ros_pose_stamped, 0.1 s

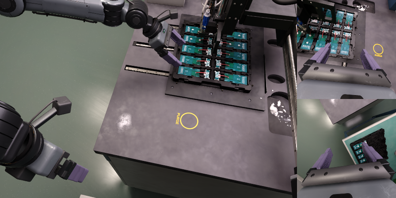R 450 -71 1154, 7 9 -99, 99 8 8, 94. L 464 453 1000, 67 24 -71, 34 -94 0, 94. Base. Camera 675 -65 1620, -28 41 -87, 85 53 -2
right_pose: {position: {x: 0.4505, y: -0.0706, z: 1.1541}, orientation: {x: -0.676, y: -0.734, z: -0.058, w: 0.003}}
right_gripper: {position: 0.0940}
left_pose: {position: {x: 0.4638, y: 0.4526, z: 1.0003}, orientation: {x: -0.909, y: -0.161, z: -0.378, w: 0.067}}
left_gripper: {position: 0.0939}
base: {forward: 0.0000, left: 0.0000, turn_left: 0.000}

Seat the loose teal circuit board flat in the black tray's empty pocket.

finished: true
